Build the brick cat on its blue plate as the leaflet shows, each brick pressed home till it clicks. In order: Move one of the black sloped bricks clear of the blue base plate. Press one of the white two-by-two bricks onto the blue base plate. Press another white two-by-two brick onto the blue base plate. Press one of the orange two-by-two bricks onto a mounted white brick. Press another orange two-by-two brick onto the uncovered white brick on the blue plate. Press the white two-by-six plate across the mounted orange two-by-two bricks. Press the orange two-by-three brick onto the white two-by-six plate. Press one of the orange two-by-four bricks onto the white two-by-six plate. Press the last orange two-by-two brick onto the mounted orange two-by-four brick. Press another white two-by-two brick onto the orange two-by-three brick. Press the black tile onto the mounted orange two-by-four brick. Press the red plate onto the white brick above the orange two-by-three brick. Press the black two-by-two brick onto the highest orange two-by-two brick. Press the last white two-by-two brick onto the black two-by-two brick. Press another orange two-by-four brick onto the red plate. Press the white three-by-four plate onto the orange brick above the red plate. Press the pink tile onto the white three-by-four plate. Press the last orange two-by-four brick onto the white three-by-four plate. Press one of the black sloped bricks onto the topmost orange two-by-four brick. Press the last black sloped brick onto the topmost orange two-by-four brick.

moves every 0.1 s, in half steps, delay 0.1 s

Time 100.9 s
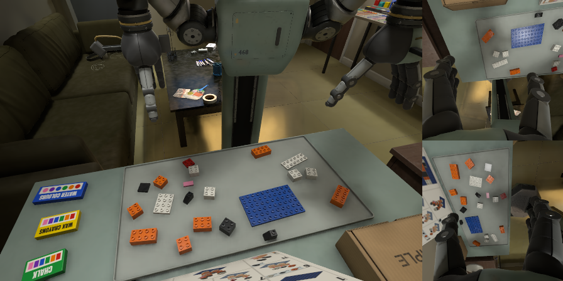C541 R466564362500600501480500598126t500425645i523574647m500574647r477574647e435486432 L585561353501600501400501497126t500576645i523426647m500426647r477426647e626483418

hold
hold
hold
hold
hold
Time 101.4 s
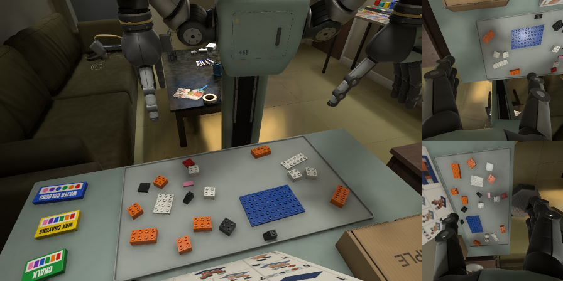C541 R467563362500600500479500598126t500425645i523574647m500574647r477574647e435486431 L585561353501600500400501497126t500576645i523426647m500426647r477426647e626483417

hold
hold
hold
Li500497499r500497499
Li500488494r500488494
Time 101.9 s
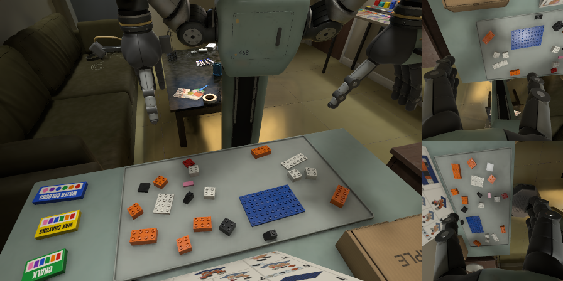C541 R467563362500600500479500598126t500425645i523574647m500574647r477574647e435486431 L585561352501600501400501497126t500576645i523426647m500426647r477426647e626483417

Li500482490r500482490
L501500502i500481489r500481489
Li500486491r500486491
Li500489492r500489492
Li500491493r500491493
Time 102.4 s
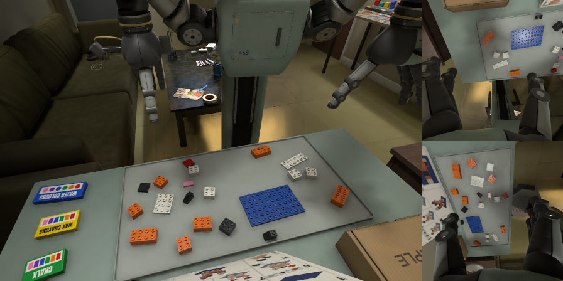C541 R467563362500600500479500598126t500425645i523574647m500574647r477574647e435486430 L585561352501600501400501497126t500576645i523408637m500426647r477408637e626483416

Li500494495r500494495
hold
Ri500504499r500504499
Ri500512494r500512494
Ri500518490r500518490
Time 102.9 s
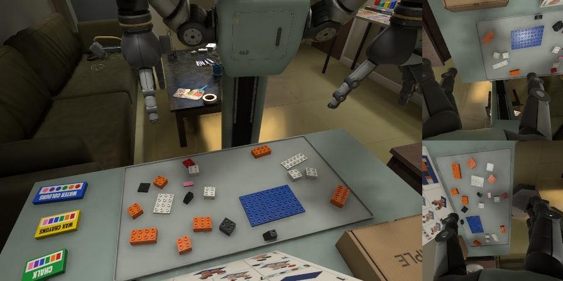C541 R467563362500600500479500598126t500425645i523576646m500574647r477576646e435486430 L585561352501600501400501497126t500576645i523398629m500426647r477398629e626483416

Ri500518490r500518490
Ri500514491r500514491
Ri500512491r500512491
Ri500506495r500506495
Ri500507494r500507494
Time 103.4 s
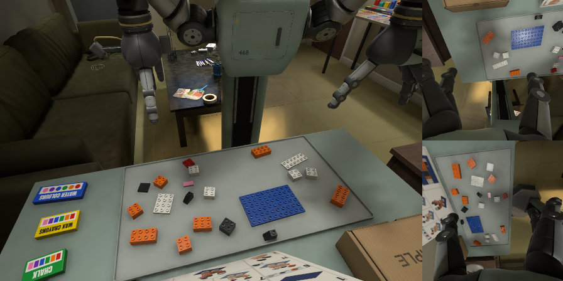C541 R467563362500600500479500598126t500424645i523597634m500574647r477597634e435486430 L585561352501600501400501497126t500576645i523398629m500426647r477398629e626483416

Rt500501500m500499500 Lt500499500m500501500
Rt500505500m500496500 L500510504500492500500t500496500m500505500
R503500501t500508500m500492500 L500524507500482500500t500492500m500508500
R513506494t500510500m500490500 L498548513500468500500t500490500m500510500
R527512486500498500500t500511500m500490500 L497572518500452500500t500489500m500510500
